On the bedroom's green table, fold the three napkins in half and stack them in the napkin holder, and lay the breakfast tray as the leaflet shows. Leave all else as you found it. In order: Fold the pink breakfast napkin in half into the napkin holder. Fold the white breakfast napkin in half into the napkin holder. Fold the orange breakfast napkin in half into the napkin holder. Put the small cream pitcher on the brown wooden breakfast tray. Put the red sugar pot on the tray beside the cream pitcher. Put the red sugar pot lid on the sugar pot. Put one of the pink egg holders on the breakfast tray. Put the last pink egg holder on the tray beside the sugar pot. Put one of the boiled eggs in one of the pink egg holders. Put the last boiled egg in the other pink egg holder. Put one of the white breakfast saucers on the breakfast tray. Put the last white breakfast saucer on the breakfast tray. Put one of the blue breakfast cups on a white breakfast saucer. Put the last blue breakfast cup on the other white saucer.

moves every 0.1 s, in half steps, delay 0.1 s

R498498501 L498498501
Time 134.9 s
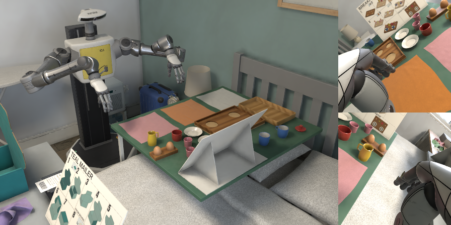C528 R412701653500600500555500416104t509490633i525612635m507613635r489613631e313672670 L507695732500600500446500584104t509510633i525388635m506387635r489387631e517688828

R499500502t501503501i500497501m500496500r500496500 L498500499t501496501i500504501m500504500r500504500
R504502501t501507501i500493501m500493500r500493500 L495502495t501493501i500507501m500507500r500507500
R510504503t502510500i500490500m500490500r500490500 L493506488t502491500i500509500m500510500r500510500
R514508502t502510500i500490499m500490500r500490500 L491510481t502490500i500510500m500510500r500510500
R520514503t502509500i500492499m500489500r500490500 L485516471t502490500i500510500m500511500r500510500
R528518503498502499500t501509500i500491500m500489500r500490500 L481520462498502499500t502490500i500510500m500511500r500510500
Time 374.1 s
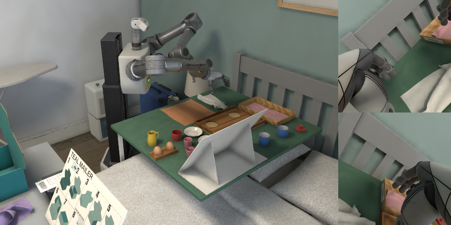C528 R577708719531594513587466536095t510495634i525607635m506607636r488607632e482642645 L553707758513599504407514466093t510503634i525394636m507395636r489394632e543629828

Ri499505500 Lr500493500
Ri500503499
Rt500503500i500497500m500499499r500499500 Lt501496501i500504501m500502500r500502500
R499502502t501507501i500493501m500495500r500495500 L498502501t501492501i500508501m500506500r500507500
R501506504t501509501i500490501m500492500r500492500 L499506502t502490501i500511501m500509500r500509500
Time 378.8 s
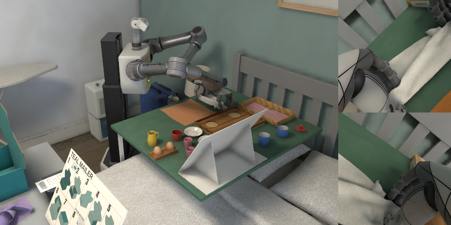C528 R587740724508600505588491547028t515529635i525573636m506573636r488573632e509650657 L554740759500600500408500462035t515474634i525424635m506422635r489422632e552652826

Li500500501m501500500r500505500
Lt500498500i500502500m500501500r500506500
Lt500501500i500501500r500501500
Li500502499m499500500r500500499
Lt500496500i500504500m500501500r500502500
Lt500500501i500501500r500499500
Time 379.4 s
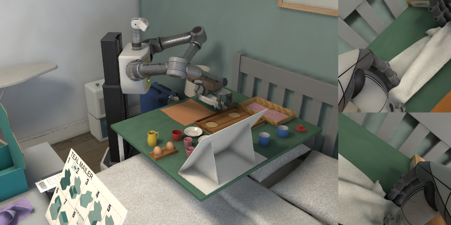C528 R587740724508600505588491546028t515529635i525573636m506573636r488573632e509650657 L554740759500600500408500462032t515473634i525426635m506423635r489427631e552652826

Li500499500r500499500
Rt501503500i500497500m500497500r500497500 Lt500496499i500502500m500503500r500502500
Rt500505499m500498499r500494500 Lt500498500i500501500m500501500r500502500
Rt501509498i500495499m500497499r500493500 Lt500497500i500502500m500504500r500502500
Rt500501500i500499500m500499500r500500499 Lm500501500r500502500
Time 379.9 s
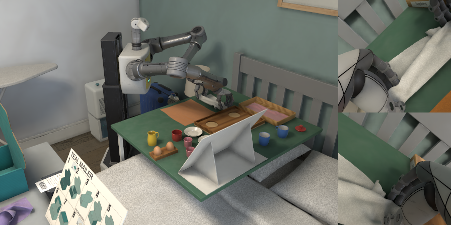C528 R587740724508600505588491547022t516532634i525570636m506571635r489569632e509650657 L554740759500600500408500462026t515470634i525429635m506426635r489429631e552652826

Lt500494499i500503500m500502500r500504500
Rr500503500 Lt500499500i500501500m500502500r499500500
Rt500500501i500498500m500498500r500498500 Lt500497499i500501500m500501500r500501500
Rt500502500m500499500r500496500 Lt500494498i500503499m500502499r500503500
Rt501507498i500495499m500497499r500493500 Lt500499500i500502500m500502500r500502500
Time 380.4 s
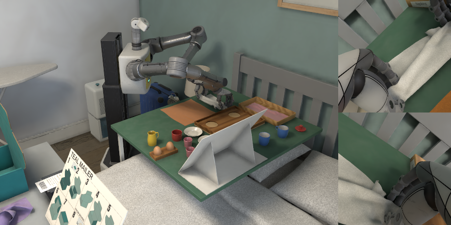C528 R587740724508600505588491546020t516533635i525568636m506569635r488569631e509650657 L554740759500600500408500462020t516466634i525431635m506429635r489431631e552652826

Rt501512497i499493498m500496499r500494500 Lt499503500i500499500m500499500r500502500
Rt501511497 Lt499499500i500501500m500501500r500502500
Rt500507498i500496499 Lt500492498i499504499m500502499
Rt499502500i500499500m500499500r500499500 Lt501489497i499506498m500503499
Rt499498501i500501501r500499500 Lt499504502i500498501m500500501r500498500
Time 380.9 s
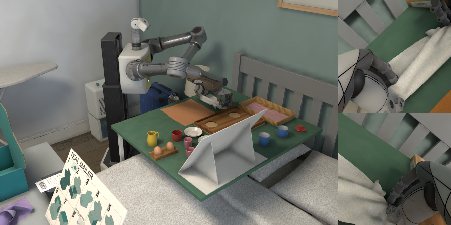C528 R587740724508600505588491547002t518545631i524561634m506565634r489562631e509650657 L554740759500600500408500462011t517460632i524435634m506431634r489435631e552652826

Rt499496501r500498500 Lt499507502i501498501m500502501
Rt499496501 Lt499503501m500499501r500501500
Rt499497501i501500500 Lt500493498i500504499m500502499r500504500
Rt499497501i501501500r500499500 Lt500501500i500500501m500501500r500499500
Rt499500500i501500500 Lt499503501r500501500
